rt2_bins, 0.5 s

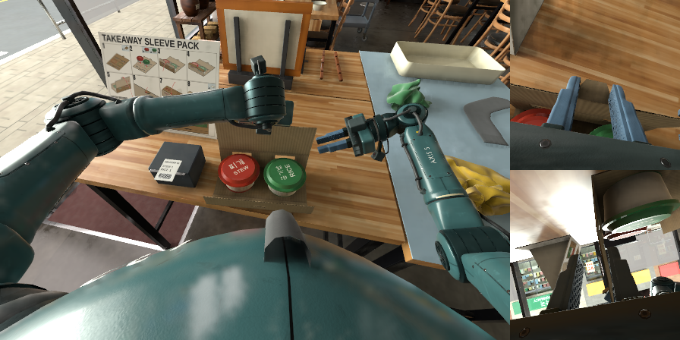R 529 -133 102, -4 88 -46, -100 -2 4, 28. L 526 30 179, 70 3 -71, 2 -100 -1, 32. Base. Head 7 52. Camera 104 9 507, 61 7 -79, 11 -99 0

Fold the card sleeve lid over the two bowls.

0 123 147 115 128 128 127 190 128 128 128 128 128 128 208 128 128 128 128 128
